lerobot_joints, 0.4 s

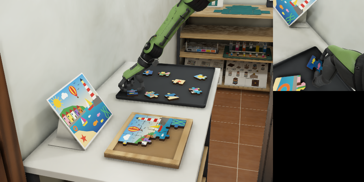R joints -50 60 52 0 111, 75 -721 7, -1 0 -100, 46 -89 -1, 27, tips 16 18 107, 16 76 108, 7 44 68, -10 40 60. Torso joints 832. Base. Camera 1339 -157 623, -84 -36 -40, -38 92 -3
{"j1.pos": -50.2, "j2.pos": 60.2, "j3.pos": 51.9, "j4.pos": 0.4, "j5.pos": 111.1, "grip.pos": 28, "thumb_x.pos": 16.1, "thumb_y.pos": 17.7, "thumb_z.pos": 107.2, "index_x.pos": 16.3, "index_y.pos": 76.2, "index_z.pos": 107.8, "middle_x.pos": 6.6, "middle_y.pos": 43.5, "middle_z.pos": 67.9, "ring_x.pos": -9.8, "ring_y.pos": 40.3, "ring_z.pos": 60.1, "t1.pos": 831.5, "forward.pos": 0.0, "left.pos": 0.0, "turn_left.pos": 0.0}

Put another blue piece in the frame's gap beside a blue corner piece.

{"j1.pos": -53.8, "j2.pos": 62.6, "j3.pos": 54.5, "j4.pos": -0.2, "j5.pos": 114.9, "grip.pos": 13, "thumb_x.pos": 16.2, "thumb_y.pos": 26.6, "thumb_z.pos": 104.8, "index_x.pos": 17.5, "index_y.pos": 67.2, "index_z.pos": 105.0, "middle_x.pos": 6.6, "middle_y.pos": 43.5, "middle_z.pos": 63.6, "ring_x.pos": -9.8, "ring_y.pos": 41.3, "ring_z.pos": 57.1, "t1.pos": 831.6, "forward.pos": 0.0, "left.pos": 0.0, "turn_left.pos": 0.0}
